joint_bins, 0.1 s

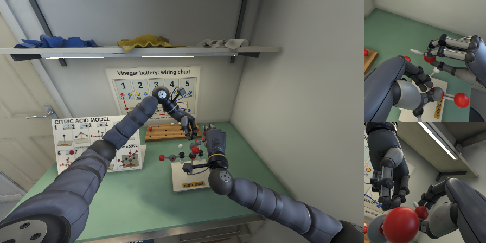R joints 60 17 -81 112 -33 -71 86, 570 90 246, 82 32 -47, 47 10 88, 23, tips 15 26 124, 24 63 125, 7 64 125, -10 43 56, -22 42 51. L joints 62 39 -37 90 92 -94 32, 529 151 239, -51 -43 -75, -84 46 31, 4, tips 15 -37 124, 23 -56 125, 6 -56 125, -10 -40 66, -22 -39 59. Torso joints 709. Base. Head 22 33. Camera 133 34 591, 78 31 -55, 37 -93 0

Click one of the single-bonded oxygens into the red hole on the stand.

119 129 116 132 106 115 126 21 128 128 128 128 128 128 128 128 128 128 128 128 128 128 128 128 128 128 128 128 128 128 10 128 128 128 128 128 128 128 128 128 128 128 128 128 128 128 127 128 128 128 128 128
